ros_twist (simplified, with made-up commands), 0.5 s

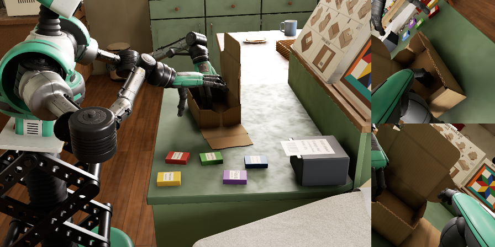R 505 -113 100, 40 8 -91, 90 16 41, 96, tips 15 -29 113, 21 122 113, 4 123 115, -13 123 111, -29 119 91. L 543 102 18, 9 4 -99, -4 100 3, 93, tips 15 6 125, 25 -105 122, 7 -98 125, -10 -40 66, -21 -39 59. Base. Camera 337 -1266 567, 9 90 -42, 99 -12 -5

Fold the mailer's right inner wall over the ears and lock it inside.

right_twist: {linear: {x: 0.009, y: -0.004, z: 0.000}, angular: {x: 0.00, y: 0.00, z: 0.01}}
right_gripper: {position: 0.096}
right_thumb: {thumb_x: 0.000, thumb_y: 0.000, thumb_z: 0.000}
right_index: {index_x: 0.000, index_y: 0.000, index_z: 0.000}
right_middle: {middle_x: 0.000, middle_y: 0.000, middle_z: 0.000}
right_ring: {ring_x: 0.000, ring_y: 0.000, ring_z: 0.000}
right_little: {little_x: 0.000, little_y: 0.000, little_z: 0.000}
left_twist: {linear: {x: 0.000, y: 0.000, z: 0.000}, angular: {x: 0.00, y: 0.00, z: 0.00}}
left_gripper: {position: 0.096}
left_thumb: {thumb_x: 0.000, thumb_y: 0.000, thumb_z: 0.000}
left_index: {index_x: -0.002, index_y: 0.006, index_z: 0.003}
left_middle: {middle_x: 0.000, middle_y: -0.007, middle_z: 0.000}
left_ring: {ring_x: 0.000, ring_y: 0.000, ring_z: 0.000}
left_little: {little_x: 0.000, little_y: 0.000, little_z: 0.000}
cmd_vel: {linear: {x: 0.000, y: 0.000}, angular: {z: 0.000}}
